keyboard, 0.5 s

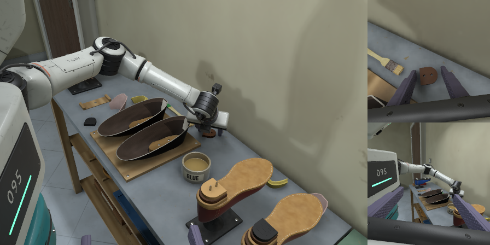R -38 370 222, -23 7 97, 97 13 22, 128. L 123 704 870, 16 81 56, 96 0 -28, 62. Camera 1522, 2 61 79, 100 -4 0

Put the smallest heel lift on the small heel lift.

L> x29
